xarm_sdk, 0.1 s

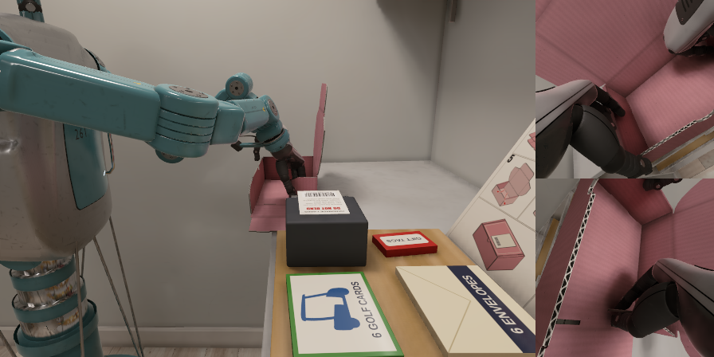R 600 4 838, 9 -35 -93, 72 67 -18, 0, tips 13 36 124, 18 46 122, 6 45 63. L 573 191 896, -10 4 -99, -99 14 10, 48, tips 15 -4 125, 14 -90 125, 6 -44 75. Base. Camera 417 -763 1118, 14 95 -28, 99 -16 -4
right.set_servo_cartesian([599.6, 4.4, 837.7, -169.0, 18.4, 136.1])
right.set_gripper_position(0)
right.move_thumb(13.0, 35.6, 124.0)
right.move_index(17.8, 46.3, 121.7)
right.move_middle(6.4, 44.8, 62.5)
left.set_servo_cartesian([573.3, 190.7, 896.5, 174.2, 1.8, -98.2])
left.set_gripper_position(428)
left.move_thumb(14.9, -3.8, 124.6)
left.move_index(14.4, -90.5, 125.1)
left.move_middle(5.8, -43.8, 75.0)
base.move(0.0, 0.0, 0.0)

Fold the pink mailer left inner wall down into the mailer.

right.set_servo_cartesian([598.8, 3.8, 838.2, -168.9, 18.5, 136.2])
right.move_thumb(18.5, 62.4, 112.2)
right.move_index(21.8, 29.1, 111.6)
right.move_middle(6.4, 44.8, 62.4)
left.set_servo_cartesian([579.4, 178.5, 909.5, 173.3, 0.5, -101.8])
left.set_gripper_position(384)
left.move_thumb(14.9, -7.8, 124.6)
left.move_index(15.4, -85.5, 125.1)
left.move_middle(5.8, -43.8, 74.0)
base.move(-0.2, -0.1, 0.0)
